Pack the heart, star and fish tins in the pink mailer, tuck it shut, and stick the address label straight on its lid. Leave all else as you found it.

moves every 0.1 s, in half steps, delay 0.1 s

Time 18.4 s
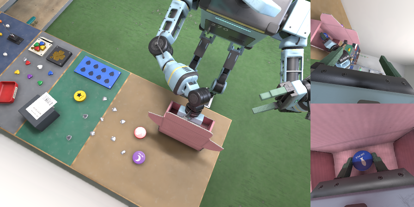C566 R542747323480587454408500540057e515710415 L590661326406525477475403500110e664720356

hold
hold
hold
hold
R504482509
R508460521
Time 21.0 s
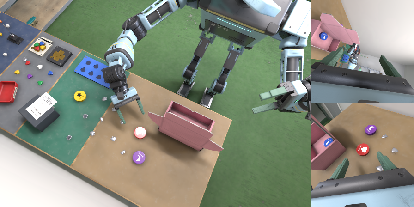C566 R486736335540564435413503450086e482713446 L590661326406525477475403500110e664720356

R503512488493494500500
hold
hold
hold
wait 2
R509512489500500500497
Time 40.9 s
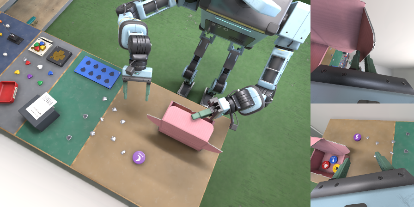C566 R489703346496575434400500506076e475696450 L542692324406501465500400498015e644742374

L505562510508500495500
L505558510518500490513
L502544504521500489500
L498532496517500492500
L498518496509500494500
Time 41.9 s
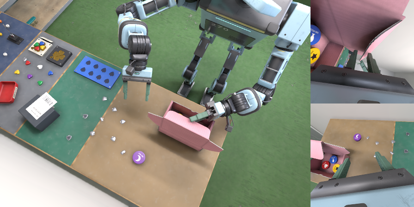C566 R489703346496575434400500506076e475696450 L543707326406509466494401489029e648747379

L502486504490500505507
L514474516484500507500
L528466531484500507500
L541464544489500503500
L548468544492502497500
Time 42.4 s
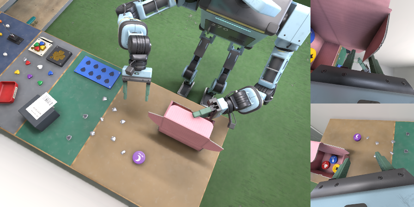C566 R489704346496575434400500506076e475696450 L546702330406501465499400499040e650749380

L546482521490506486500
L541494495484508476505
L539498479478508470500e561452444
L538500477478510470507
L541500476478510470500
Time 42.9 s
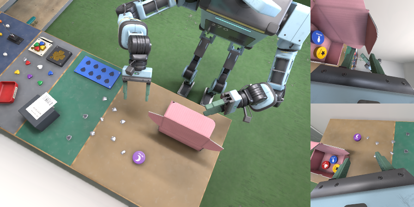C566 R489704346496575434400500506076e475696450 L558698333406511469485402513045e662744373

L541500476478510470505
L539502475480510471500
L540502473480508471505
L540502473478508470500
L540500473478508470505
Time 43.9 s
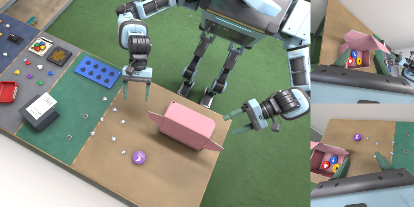C566 R489704346496575434400500506076e475696450 L579699318418550471443437553069e681719358

L527506460480508471500
L524506458480508468500
L522506457480508468500
L520506456480508471500
L520508456480508471500
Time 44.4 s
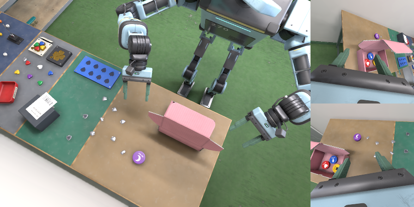C566 R489704346496575434400500506076e475696450 L586700307432565466434467568074e681709354

L520508456480508471500
L518506459482508472500
L512506470487504480500
L505504480490502486500
L502502489495502492500
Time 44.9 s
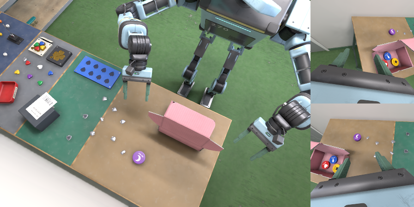C566 R489704346496575434400500506076e475696450 L591702296446573458435496576074e678703351

hold
L500500500500500500500
hold
R499502497 L499502497500498500500
R495510481504506500500 L488512485502494497500
R494522461507512500500 L473522471505490496500
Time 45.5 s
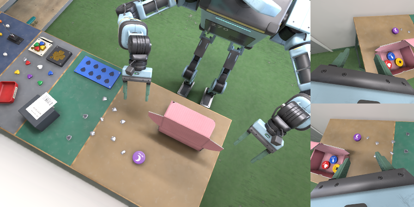C566 R489704346496575434400500506076e475696450 L591703294449574457435500576074e677702351

R496530446509514501500 L462532462507486493500
R500530446509516501500 L459534468505484492500
R514518473 L472520497503488495500
R528506508502506501500 L489506526501494498500
R533500530 L501498543500496500500
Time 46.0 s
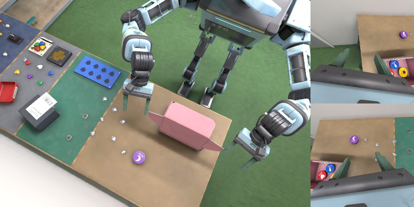C566 R489710334489579440402499518076e482695438 L583710288458579455427500568074e665700350

R536500534500504500500 L505498548500496500500
R545500530 L495498553
R554500524498498499500 L484498556
R555502513500494500500 L475500552499506502500
R550502503500488500500 L469500542499512502500
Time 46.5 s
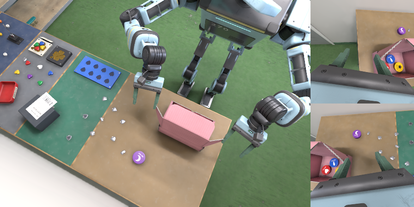C566 R499710342486579440402498520075e480697441 L583709300460579454425501566074e668703350

R537502490498478503500 L469500523497522501500
R524500484497470505500 L471498508496530500500
R516498482497466508500 L477498500494534499500
R512498481496462507500 L478498498491536499500
R509498482496462507500 L480498497491538499500
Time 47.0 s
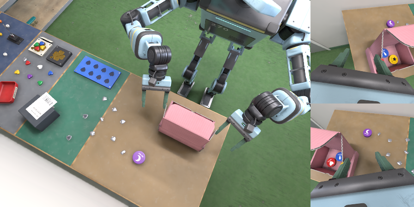C566 R508710340496578437400495499076e481697440 L576709306451578460441504581074e667704350

R507498485494464506500 L483498497493538500500
R508496484494464506500 L483498497492536502500
R508496484494464506500 L482496498492536502500
R512496484494464506500 L481496500492536502500
R511496486492464505500 L481496500492536502500
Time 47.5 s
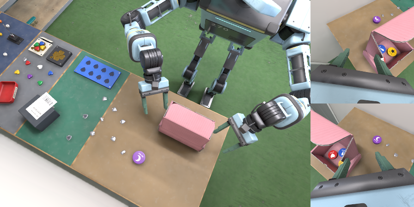C566 R510709336515575436407488465076e482698439 L571708305439575474472511595074e666703350

R513496487492464505500 L480496502491536504500
R513498487492464505500 L480496502491536504500
R516496486492464505500 L480496502492536505500
R516496486492464505500 L482496503492536505500
R515496488491464504500 L483498504492536505500
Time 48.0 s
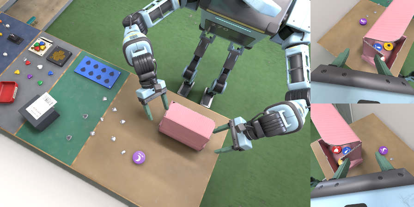C566 R514708332533572439425481437076e484698436 L566707305430571491506519598074e662702350

R511498490491464504500 L483498504492536505500
R511498490491466504500 L483496504492536505500
R511496490492466502500 L485496505491536506500
R512496491492464502500 L488498504491534506500
R511498493490464501500 L488498504494534506500
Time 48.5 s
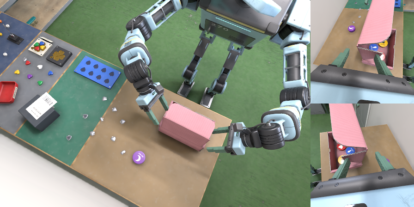C566 R517707329550569448451473417076e489697430 L561706307427568510537527589074e654699350

R512498496490466501500 L488496504494534506500
R509498496492468502500 L490498505494532506500
R508498495493476500500 L493498503494524506500
R507498497496484500500 L494498501495516504500
R506498499497492501500 L497500501499508502500
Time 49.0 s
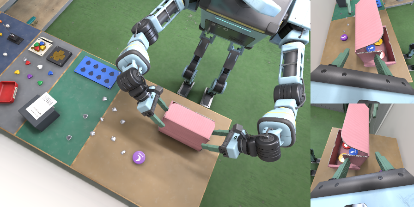C566 R519707328564566460478465409076e496693422 L559706308429565528560535572075e644693351

hold
R498502499 L499500502500500500500
hold
L498502499
R500502500500500500488 L500502500500500500490
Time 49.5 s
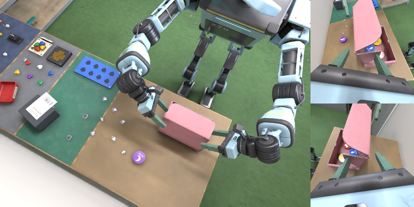C566 R520707327565565462482464408076e497692421 L559705308430564530562536570075e642692351

R503504507 L502500504497500501500
R506506513497500501482 L505502510496500502480
R510508522491498504500 L511506521492504505500
R515512533485494505497 L515510533486506508497
R519514538482490506500 L518514539482508510500
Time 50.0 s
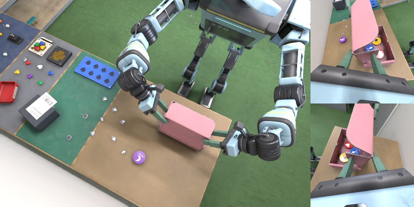C566 R521708330565565460483461409053e494696425 L560706310429564529563539567052e646696350

R522518540480488506500 L520518540481510512500
R522524540479488508500 L518522539481512512500
R522528537479488508500 L516526538481512512500
R521532534478488510500 L513530536480512513500
R519534530479488511500 L513534532479512511500
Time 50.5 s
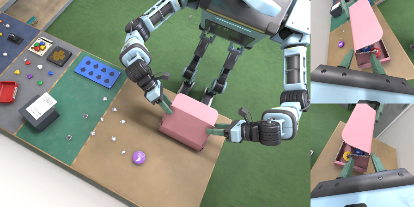C566 R526713341564561454495444418050e486708437 L565711321425562524563557553050e662710352

R513532525483488513500 L513530525480512506500
R507528519487488518504 L511524516478514501505
R500516512492486524500 L510514506477516491500
R493504507499484528504 L510504499477516484504
R490498505501484529500 L508498495476514482500
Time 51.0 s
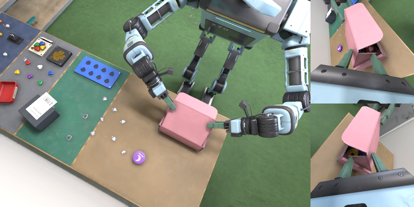C566 R529720347560564452514433428055e483712444 L569719327426564521567567531055e668715354

R491500504501484529500 L508498495477514484500
R492500505500488523500 L507498497485512486500
R495498504500492514500 L507498497489508491500
R496498502500496507500
hold
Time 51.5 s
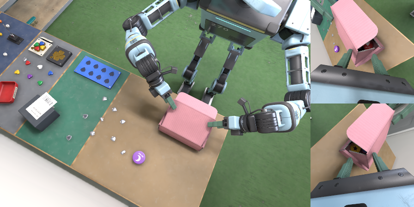C566 R527720348550576459537438431059e483706440 L570718326437576516578562511059e666709352

hold
R486486496502500501497
R472470492501502498496
R474456493501510494500
R486450500502520489492 L500500500
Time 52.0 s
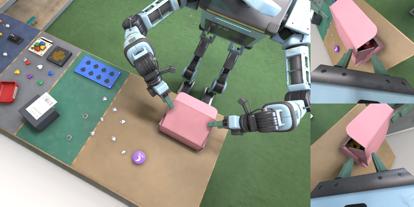C566 R524716347549577460538439430055e483704439 L571718326438577516578562511059e666709352

R501442506502528485500
R517444511503534483493
R530452512503534483500
R542462512502534482492
R548476511502534482500
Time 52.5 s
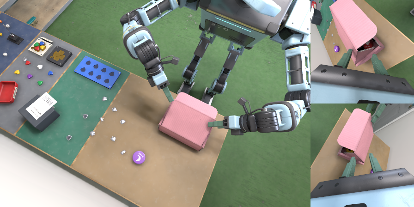C566 R526703349547572449510438422040e480700442 L571718325438577516578562511059e666709352

R550488510504532482493
R551500508503532480500
R550508507502534482492
R548516506503534480500 L500500500
R546518505503532480496
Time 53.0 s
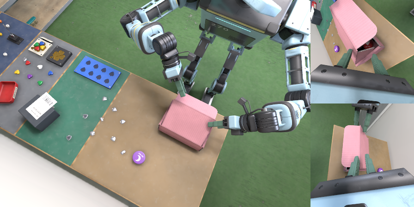C566 R539700351540565436475440424017e481703443 L571718325438577516578562511059e666709352

R543524503503532480500
R539524501503534480500
R537526502503534480500
R534528502502532482500
R529528502502530482500
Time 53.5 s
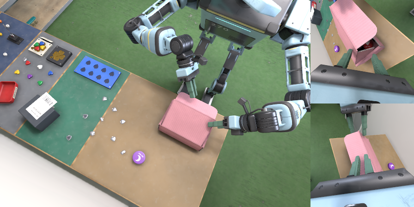C566 R550706352530560426442450436013e485710439 L571718325438577516578562511059e666709352

R526528500502530482500
R518522497501524487500
R510514499501516491500
R503506499500508496500
hold
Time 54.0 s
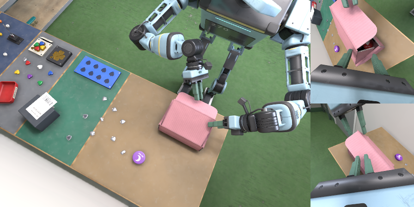C566 R556712352520557420422459452013e491717436 L571718325438576516578562511059e666709352

hold
hold
R499516497501498498500
R499532494
R501538491
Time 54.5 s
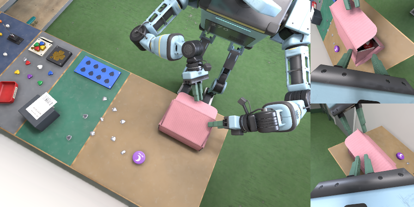C566 R556715351520558421422461452013e491718437 L571718325437576516578562511059e666709352

R502538489
R497536482
R488530474
R484522473
R481516477
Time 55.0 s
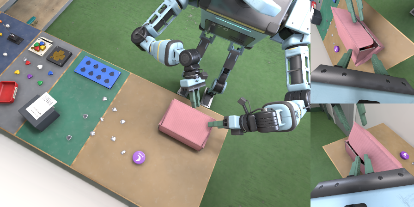C566 R555723347520557421422461452013e493723439 L571718326438577516578561511058e666709352

R485510486
hold
hold
hold
hold
R499504502 L500512504
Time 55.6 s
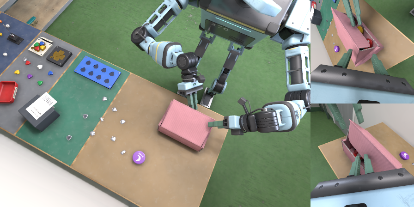C566 R553725345520557421422461451013e492723439 L571718326438577516578562511058e666709352

R500506504 L500522507502502501500e501520506
R500506507 L504522509
R502500508e495496504 L504522509
R502492513 L505522510
R497486520 L504524512
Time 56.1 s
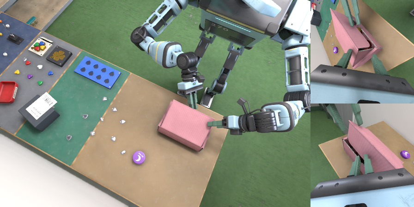C566 R553726346520558421422461451013e492724440 L571721327437576517577562510059e667712353

R489480526 L504528512
R483476532 L505528510
R473470533 L505530510
R466468528 L505532510
R472472523 L505530508
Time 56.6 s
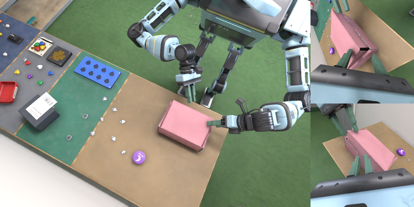C566 R549720354520557421422461452013e487721445 L572728330437576517578562511059e670716355

R478478517 L503526507
R484484514 L502522504
R488488509 L501520503
R492492505 L501516503
R496496502 L502512501
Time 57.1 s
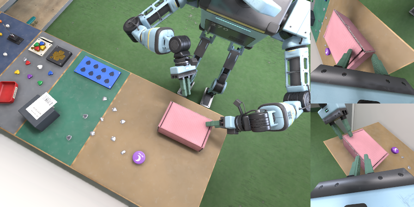C566 R544715358520558421422461452013e482717449 L573734331437576516578562511059e672719356

hold
hold
hold
R476502501501502503500 L504486498
R448502503500504507500 L509466494
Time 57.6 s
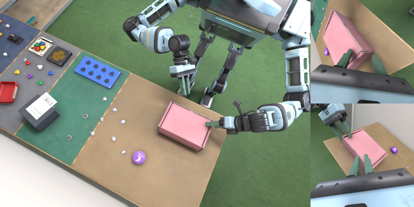C566 R543714359520558421422461452013e482717449 L573735331437576517578562510059e673719356

R420500504500504514500 L516452482
R401502504503506518505 L524456468
R391502505502508520500e467468553 L524468465
R388500506502508520507 L518480471
R388500506502506520500 L509488485
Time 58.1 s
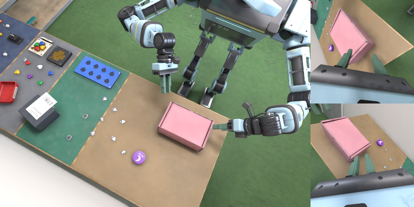C566 R518715360507561421426450455021e475712461 L578726325437576517578562510058e673714354

R386500505502506520504
R388500506502508520500
R388500506502508520503
R388502506502508520500
R386502505501508522503
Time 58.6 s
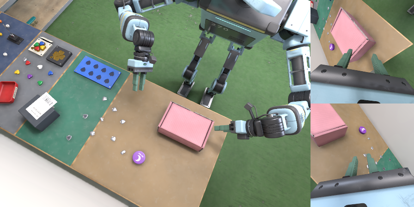C566 R487715362490562422434438459028e470706473 L579724323437576517578562510058e673713354

R386502505502508523500
R388502506503508521504
R388502506502508520500e494484517
R388504506502508520503
R388504506502508520500
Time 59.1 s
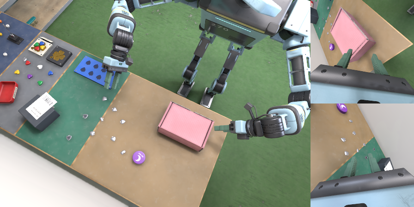C566 R456715363472560425444426461038e468702479 L579725324437576517578562510058e673713354

R388502506502506520500
R388502506502506520500
R388504506502508520500
R389504504501508522500
R390504503501508522500
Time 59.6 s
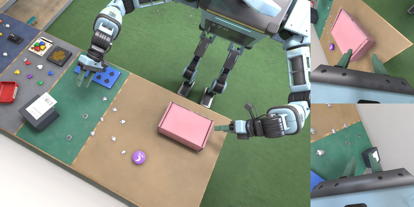C566 R425716365457555428457418463038e468701478 L579724324437576517578562510058e673713354

R395504503502508520500
R402506503501508517500
R423506502500506514500
R449508499500504512500
R476504497
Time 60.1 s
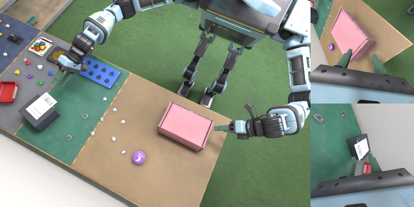C566 R400718366445548432468412464038e469701470 L579725324437576517578562510058e673713354

hold
R500498500
R500500500
R498502499
R498512496495500504500
R495522492489500510496
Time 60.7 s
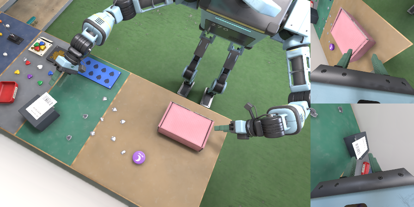C566 R398718366443546432470411465038e470701468 L579725324437576517578562510058e673713354

R489534491482500517500
R485542486477500519494
R484544481478498517500
R483538478482498514500
R481530474489500510500
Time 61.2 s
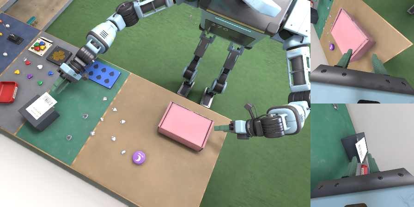C566 R394728362439525425484403481031e472710467 L579725324437576517578562510058e673713354

R480520471
R485510472500500500500
R483500482
R484492495
hold
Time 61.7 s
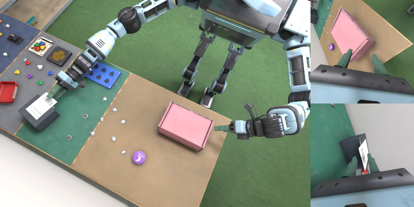C566 R390732356438521424487402484031e476706452 L579725323437576517578562510058e673713354

R499502502500500500500
R500502500500500500469
hold
hold
hold
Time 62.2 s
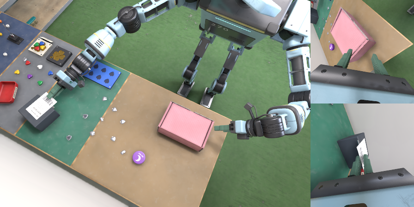C566 R389732356438521424486402484003e476704451 L579725324437576517578562510058e673713354

R500504500
hold
hold
R498492499
R498478499
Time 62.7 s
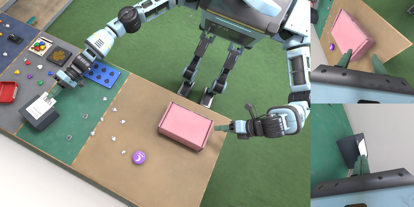C566 R389731356438521424487402484000e476703451 L579725324437576517578562510058e673713354

R498462496
R500456496
R499442497
R500438500
R506448499497496498500
